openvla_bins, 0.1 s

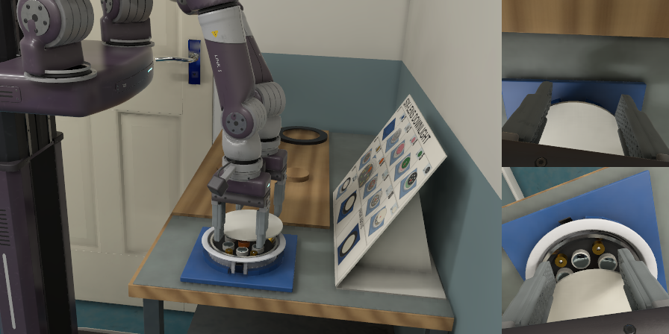R -20 126 1019, -4 93 36, -96 -13 24, 69. L 16 80 1139, -4 92 39, 96 14 -24, 69. Base. Camera 553, 4 -93 -36

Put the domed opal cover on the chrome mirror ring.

125 132 122 128 128 128 184 126 132 122 128 128 128 184 128 128 128
